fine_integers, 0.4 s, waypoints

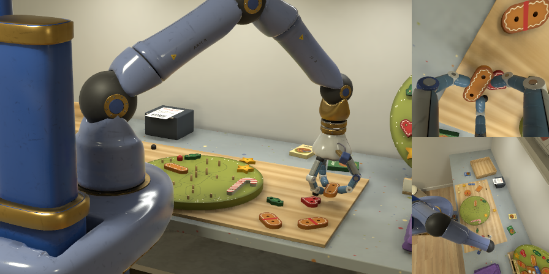R 476 -341 44, 0 0 -100, -6 100 0, 40, tips 0 -28 132, 24 14 132, -24 14 132. Base. Camera -1008 -715 650, 86 41 -30, 43 -90 2
47614,-34119,4368,-965,31383,-23,3999,0,-2813,13249,2377,1419,13241,-2430,1425,13226,0,0,0

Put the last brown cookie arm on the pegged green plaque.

47644,-27356,6434,4485,31126,15,3683,0,-2657,13212,2334,1330,13158,-2395,1186,13141,6,5,1
